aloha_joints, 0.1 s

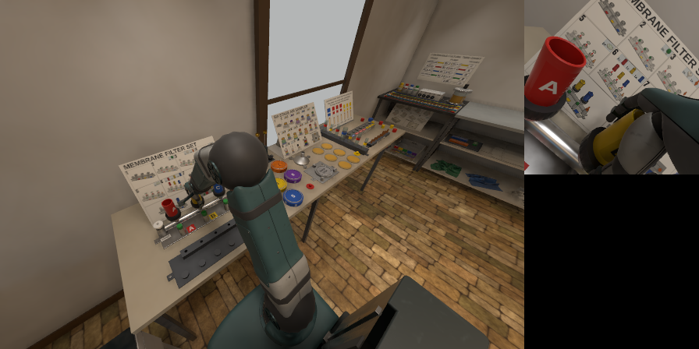R joints -2 21 117 -1 0, 615 34 101, 10 0 -99, 99 3 10, 68, tips 9 3 124, 24 85 125, 7 86 125. Torso joints 549. Base. Head -38 41. Camera 6 122 709, 60 -47 -65, -62 -79 0
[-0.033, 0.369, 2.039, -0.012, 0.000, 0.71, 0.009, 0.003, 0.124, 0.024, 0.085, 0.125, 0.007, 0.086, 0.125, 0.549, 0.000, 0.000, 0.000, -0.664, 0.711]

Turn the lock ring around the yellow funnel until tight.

[-0.076, 0.419, 1.940, 0.093, 0.001, 0.64, 0.018, 0.010, 0.125, 0.024, 0.085, 0.125, 0.007, 0.086, 0.125, 0.549, 0.000, 0.000, 0.001, -0.664, 0.711]
